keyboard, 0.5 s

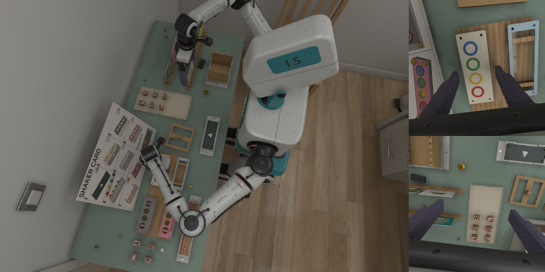R -42 900 630, 0 100 0, -25 0 -97, 128. L -178 1143 236, 0 100 0, 98 0 -21, 70. Base. Camera 1191, 3 94 33, 100 -3 0

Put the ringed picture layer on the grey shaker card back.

L> f19
